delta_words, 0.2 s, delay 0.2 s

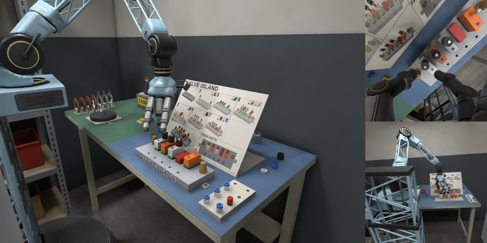R -74 301 819, 0 100 -6, -17 -5 -98, 35, tips 0 -31 175, 30 125 157, 0 28 178, -30 125 157. Base. Camera 443, 0 35 94, 100 0 0

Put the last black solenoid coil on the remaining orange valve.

R right 30 up 34 near 5 tipnear 1 ccw 5 open 1t500500500i500500500m500500500r500500500
